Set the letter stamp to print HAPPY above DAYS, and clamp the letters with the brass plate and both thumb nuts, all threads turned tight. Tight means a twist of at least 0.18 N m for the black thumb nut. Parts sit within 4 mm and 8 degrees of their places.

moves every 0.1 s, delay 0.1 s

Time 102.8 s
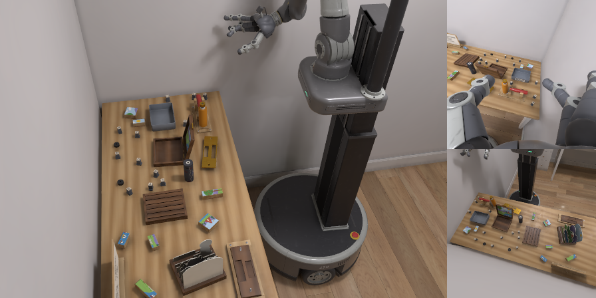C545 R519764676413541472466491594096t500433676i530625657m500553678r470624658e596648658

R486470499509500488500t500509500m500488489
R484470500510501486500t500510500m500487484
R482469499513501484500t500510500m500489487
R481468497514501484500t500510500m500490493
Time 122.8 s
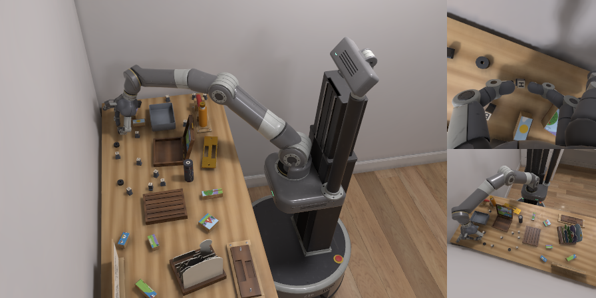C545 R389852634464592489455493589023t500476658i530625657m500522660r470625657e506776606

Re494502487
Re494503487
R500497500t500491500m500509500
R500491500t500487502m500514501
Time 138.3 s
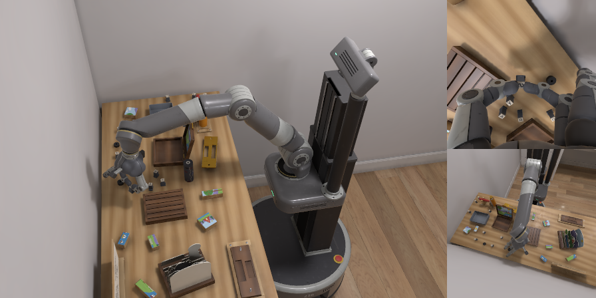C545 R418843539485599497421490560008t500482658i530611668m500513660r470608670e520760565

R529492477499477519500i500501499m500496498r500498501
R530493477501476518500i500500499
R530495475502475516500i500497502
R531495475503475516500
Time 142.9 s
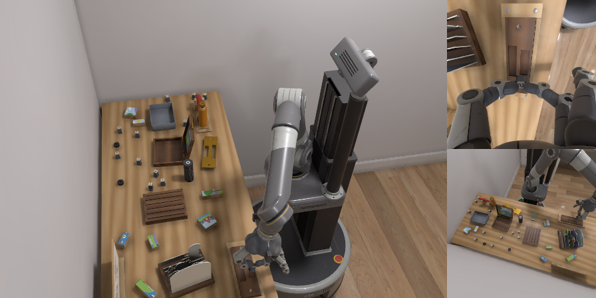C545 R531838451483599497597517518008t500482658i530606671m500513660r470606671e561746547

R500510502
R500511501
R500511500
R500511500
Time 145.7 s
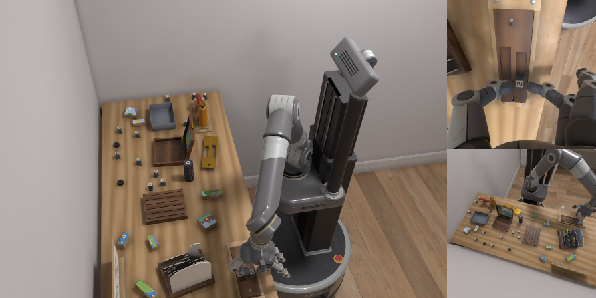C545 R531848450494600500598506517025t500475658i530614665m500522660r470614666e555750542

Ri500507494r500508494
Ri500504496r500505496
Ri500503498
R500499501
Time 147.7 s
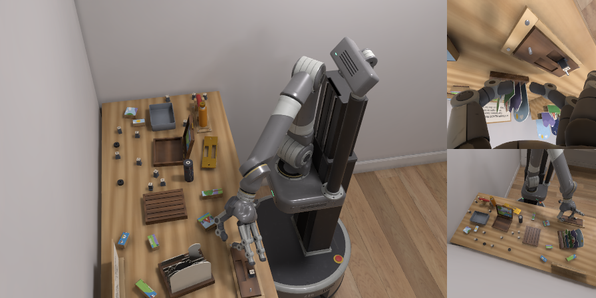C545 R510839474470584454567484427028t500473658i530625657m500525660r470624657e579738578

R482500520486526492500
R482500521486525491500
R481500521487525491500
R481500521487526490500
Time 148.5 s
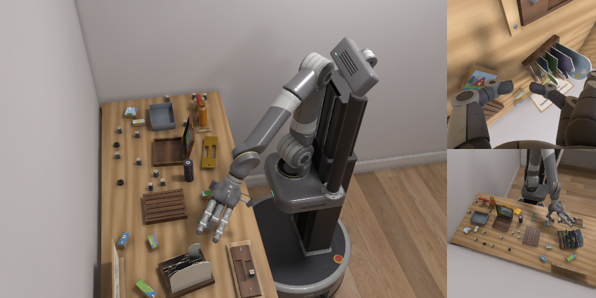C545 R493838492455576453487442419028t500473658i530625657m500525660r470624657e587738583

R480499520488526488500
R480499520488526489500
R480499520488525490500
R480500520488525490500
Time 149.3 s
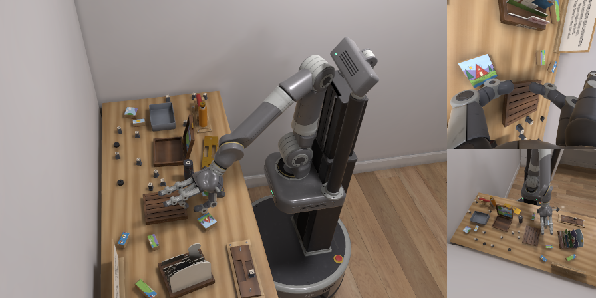C545 R475838510446576463423438484028t500473658i530625657m500525660r470624657e587738580

R479499520488526490500
R479500521489526489500
R478500520490526488500
R478499520491526487500
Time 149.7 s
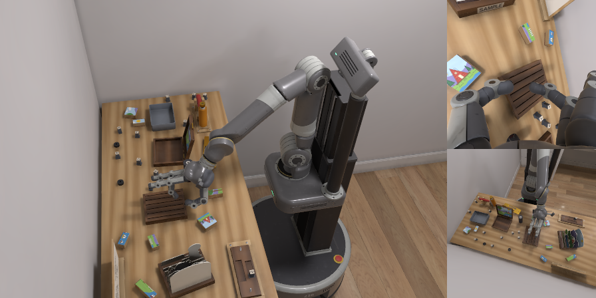C545 R465838519446579470416453527028t500473658i530625657m500525660r470624657e582738578

R478499520492526487500
R478499520492526487500
R478499520493527486500
R479499520495527486500
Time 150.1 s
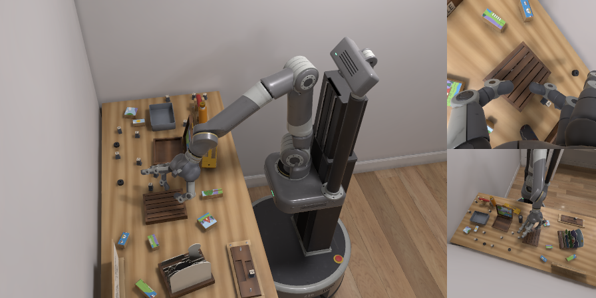C545 R456838528453586480427476564028t500473658i530625657m500525660r470624657e572738578

R478500520497526485500
R478500519497526484500
R479501519499526484500
R480501518501525484500
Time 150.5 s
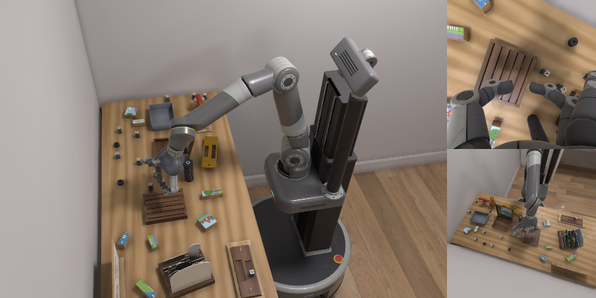C545 R447838537469595491456495590028t500473658i530625657m500525660r470624657e556740580

R479502518502525483500
R479503518503524482500
R481504517504520482500
R484505515505516483500
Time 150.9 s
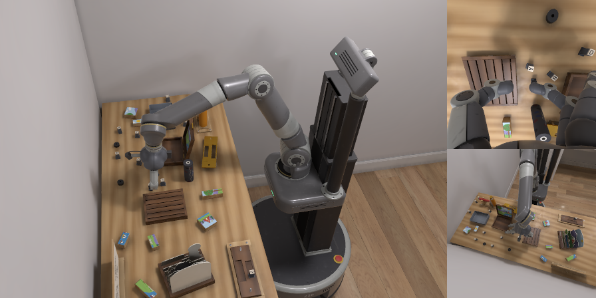C545 R438839546494600501492498600028t500473658i530625657m500525660r470624657e535748580

R488508511504510487500
R492511507503505491500
R496508504
R499505501
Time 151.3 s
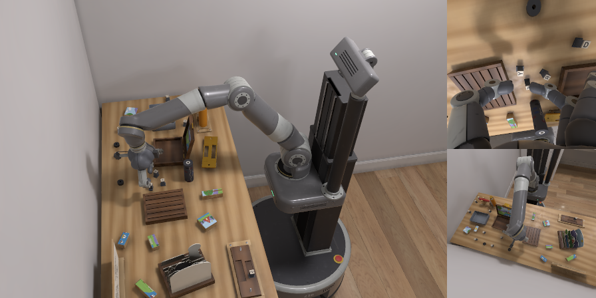C545 R434842551512599506506493600028t500473658i530625657m500525660r470624657e519759577

R501501500500499500500
R500500500
hold
R500500500
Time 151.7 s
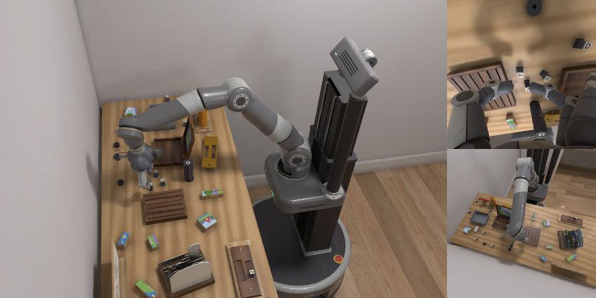C545 R433843551513599506505493600028t500473658i530625657m500525660r470624657e517760577

R500501500t500503500m500497500
R500508500t500503499i500499501m500495498r500499501
R500515500t500502500i500500499m500497500r500500499
R500517500t500504499i500499501m500494498r500499501
R501516500500499500500t500501500i500501499m500501501r500501499
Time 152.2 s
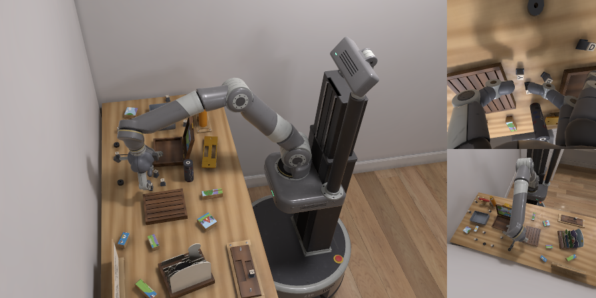C545 R433846551513599506504493600023t500475657i530624658m500521659r470624658e517761577

R500513500t500502499i500498502m500495499r500501499
R500509500t500499500i500499500m500503501r500503497e498502504
Ri500501498m500502501
Rt500499501i500505496
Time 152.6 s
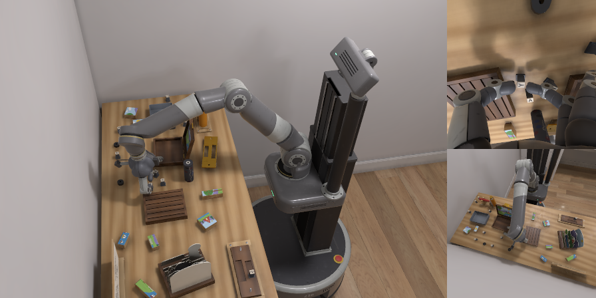C545 R433852550513599506503493600018t500477657i530621660m500519659r470622660e516762578

R500500500i500503497r500504496
Ri500505496
Ri500502498
Rr500504496
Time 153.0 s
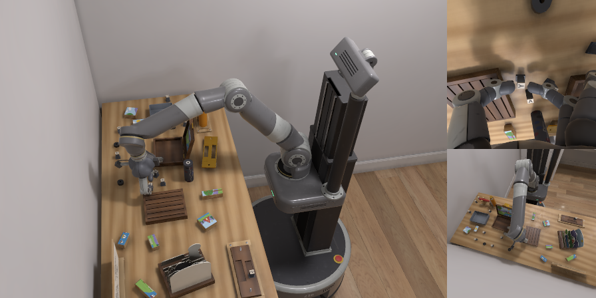C545 R433853551512599506504493600022t500476658i530623658m500521660r470622659e515762578

Rt500505500m500495500r500503497
hold
Rt500505500m500495500
Rt500504500m500495500
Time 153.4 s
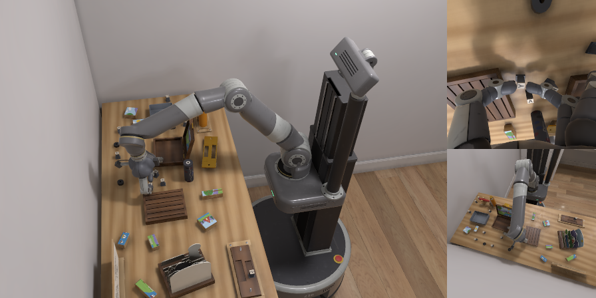C545 R433853551512599506504493600015t500480658i530625657m500518660r470621660e515762578

Rt500503500m500495500
Rt500503500m500495500
Rt500499500m500499500
Rt500501498i500497502m500497498r500502498
Ri500493506r500498501
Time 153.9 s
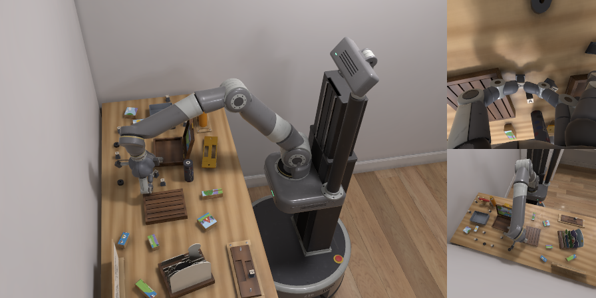C545 R433853551512599506504493600009t500482659i530625657m500514661r470621660e515762578

Rt500503498i500493506m500496498r500496503
R500499500i500492506r500496503
R500497500i500492506
R500493500i500492506r500501499
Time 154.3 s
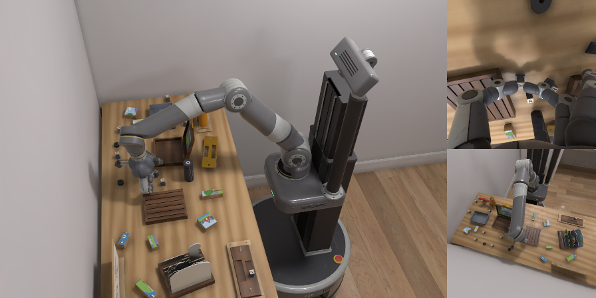C545 R433852551512599506504493600008t500482658i530616664m500513660r470613667e516762578

R501489500i500492505
R504486497498498503500i500493504
R508482492496495509500
R514481488495490514500
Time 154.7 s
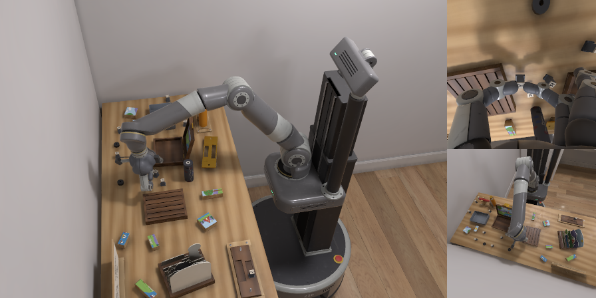C545 R434847549509600504502495600008t500482658i530607670m500513660r470610669e518760579

R518485484494483517500
R519491483495478518500
R519493483496477518500
R519494482498476517500
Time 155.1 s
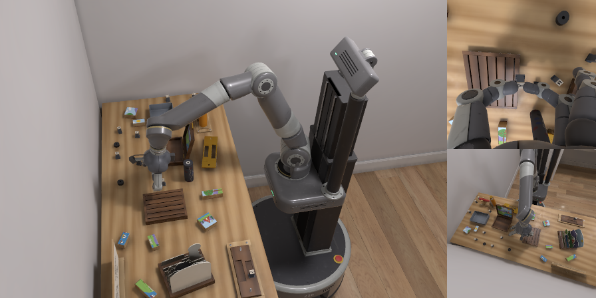C545 R441842542483598495475500597008t500482658i530606670m500513660r470610669e538747581

R519495482500475517500
R519496482501475516500
R519496482502475515500
R519496482504475515500
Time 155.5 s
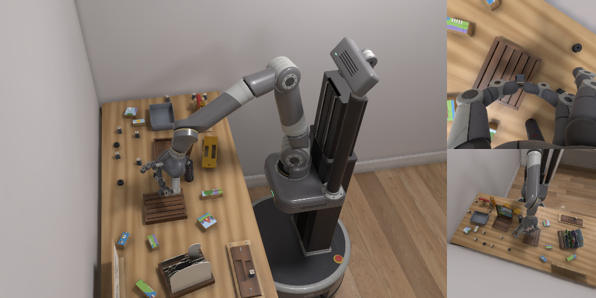C545 R449840534462591485441489580008t500482658i530606670m500513660r470610669e558740581

R519497482505476515500
R519497482506476515500
R519497482507475514500
R520497481508475513500
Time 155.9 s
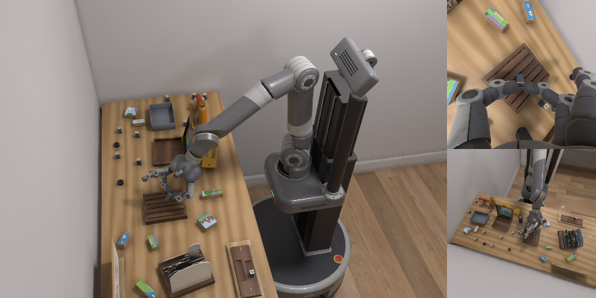C545 R458838526449583476421466551008t500482658i530606670m500513660r470610669e573738578

R519497481509475513500
R519497481510475513500
R519497480511476512500
R519498480512476512500
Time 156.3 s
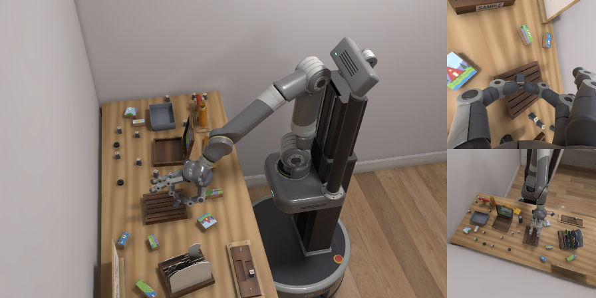C545 R466837517444576467418445512008t500482658i530606670m500513660r470610669e583738577

R518498480513475511500
R518497481513475510500
R518497481513475510500
R519497480513476510500
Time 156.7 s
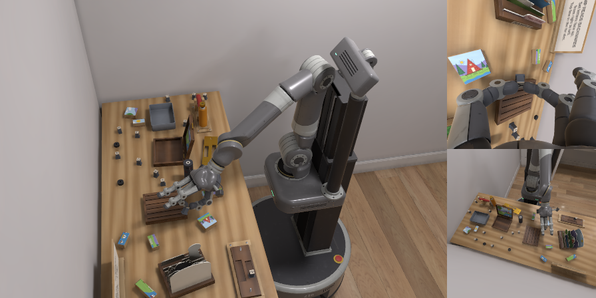C545 R474835508445574461432433470008t500482658i530606670m500513660r470610669e587738579

R518497480513476510500
R517497480513476511500
R517497480512476511500
R517498480512475512500
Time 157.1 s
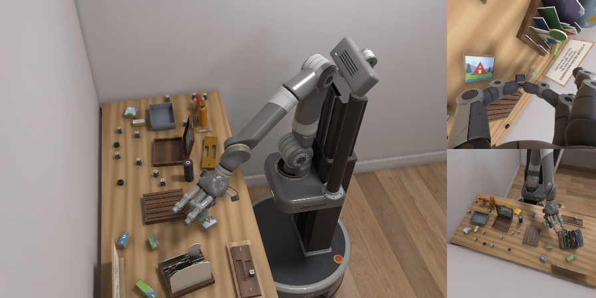C545 R482834499448573456461434436008t500482658i530606670m500513660r470610669e589738581

R517497479512475512500
R517497479512476512500
R517497479511476512500
R517498480511476511500
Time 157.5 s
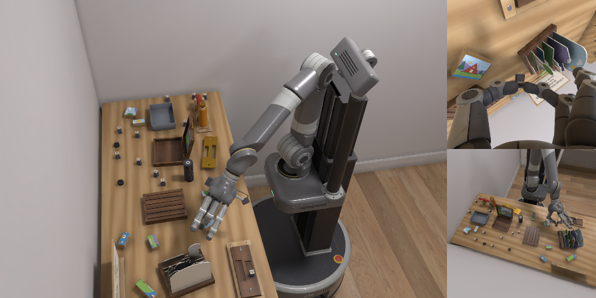C545 R490833490452573451501445417008t500482658i530606670m500513660r470610669e588738583

R517498479513476510500
R517497478513475509500
R516497478513475508500
R516497479513475507500
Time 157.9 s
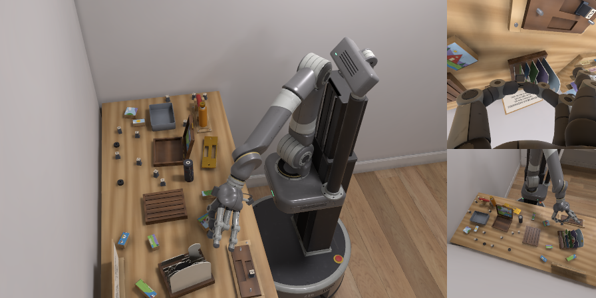C545 R498832480460576449541465416008t500482658i530606670m500513660r470610669e585738583

R516498479514475506500
R516498478514474504500
R515498478513474503500
R514498478513474502500
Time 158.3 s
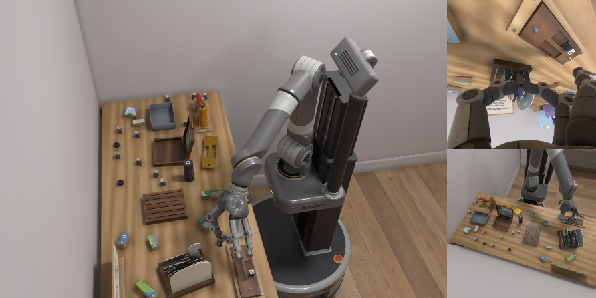C545 R505831470473584453574486434008t500482658i530606670m500513660r470610669e579738579

R515498479513473500500
R515499479513473499500
R514500479512473497500
R514501479512474495500
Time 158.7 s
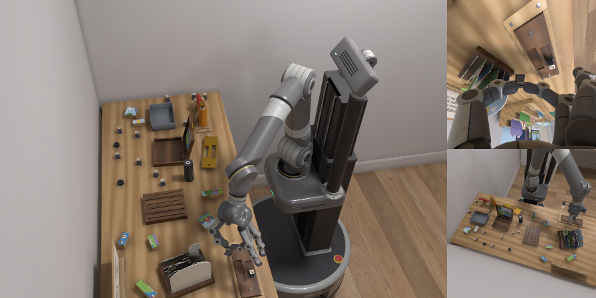C545 R512830461491592463595497468008t500482658i530606670m500513660r470610669e570739569

R513502479512474494500
R513503479511475492500
R512506481511477489500
R510510484510483489500
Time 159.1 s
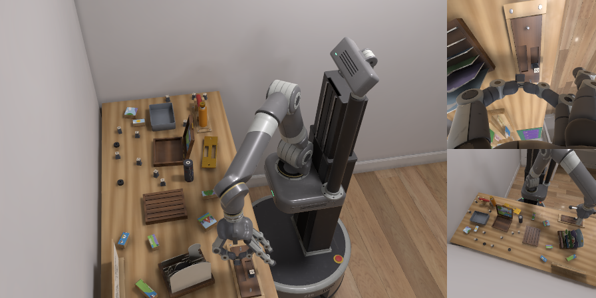C545 R519831452512597481599489506008t500482658i530606670m500513660r470610669e556745555

R508514487507490491500
R506514493504496494500
R502511498
R501507500
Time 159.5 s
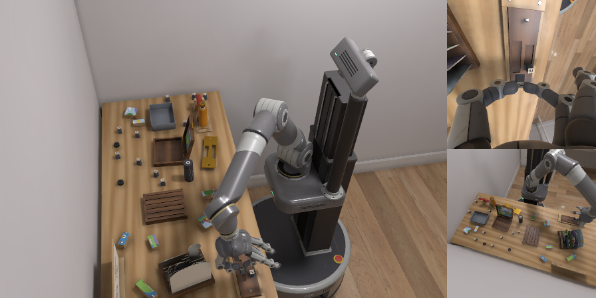C545 R522837448526596493596476517008t500482658i530606670m500513660r470610669e545753542

R501505500
R500503500
hold
hold
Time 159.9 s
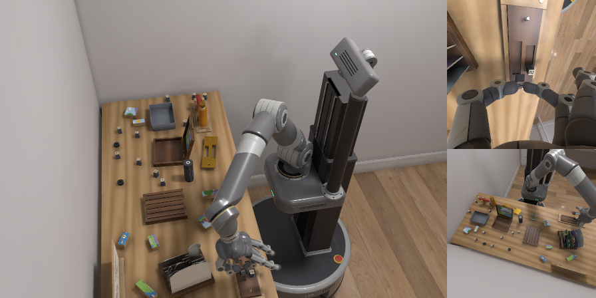C545 R522839448526596492596476517008t500482658i530606670m500513660r470610669e545754541

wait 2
R499502500501499500500t500502500i500499501m500496498r500504497
R499504499501499499500
R500507499
R500509500
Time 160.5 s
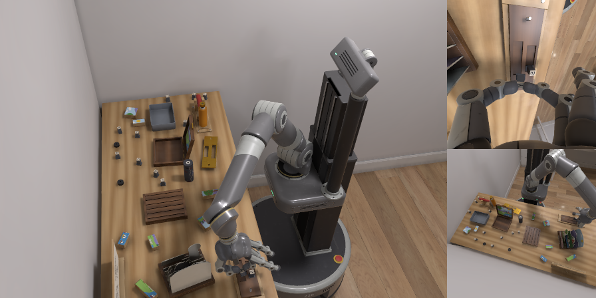C545 R522840447526596493595475518008t500482658i530605671m500513660r470610669e544755540

R500511500
R500511500
R500509500
R500506500
